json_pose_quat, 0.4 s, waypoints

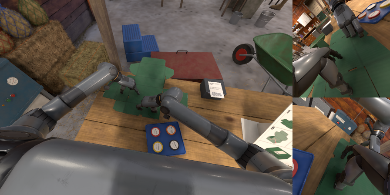R 398 50 14, 1 9 -100, 13 99 9, 32, tips 17 13 109, 27 79 110, 6 44 75, -13 40 67. L 508 173 16, 0 -2 -100, -17 98 -3, 67, tips 17 13 121, 28 -99 126, 6 -44 75, -13 -40 67. Base. Head 9 59. Camera 114 10 635, 51 8 -86, 15 -99 0
{"right": {"position": [0.398, 0.050, 0.014], "rotation": [0.004, 0.065, 0.997, 0.043], "gripper": 0.032, "thumb": [0.017, 0.013, 0.109], "index": [0.027, 0.079, 0.110], "middle": [0.006, 0.044, 0.075], "ring": [-0.013, 0.040, 0.067]}, "left": {"position": [0.508, 0.173, 0.016], "rotation": [0.001, -0.088, 0.996, -0.013], "gripper": 0.067, "thumb": [0.017, 0.013, 0.121], "index": [0.028, -0.099, 0.126], "middle": [0.006, -0.044, 0.075], "ring": [-0.013, -0.040, 0.067]}, "base": [0.000, 0.000, 0.000], "head": [0.153, 1.030]}

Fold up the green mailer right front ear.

{"right": {"position": [0.403, 0.022, 0.066], "rotation": [0.002, 0.069, 0.997, 0.045], "index": [0.027, 0.080, 0.111]}, "left": {"position": [0.506, 0.175, 0.003], "rotation": [-0.003, -0.080, 0.997, -0.011], "gripper": 0.053, "thumb": [0.017, 0.008, 0.122], "index": [0.027, -0.091, 0.127], "middle": [0.006, -0.043, 0.075]}}
